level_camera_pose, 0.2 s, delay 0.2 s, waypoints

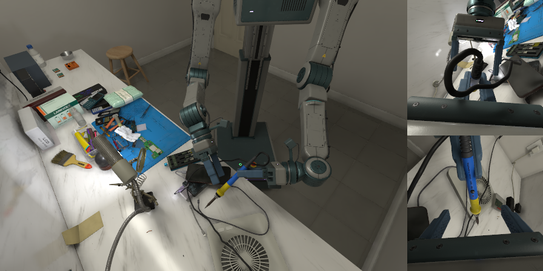R 25 562 335, 36 58 -73, -21 -71 -67, 93. L 96 544 335, -98 14 10, 17 71 68, 14. Camera 715, -3 74 67, 100 4 0
R506640334536558427479429433093 L524636334402514510517571568014

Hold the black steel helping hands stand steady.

R476635361536553423446444437093 L524636334402514510517571568001
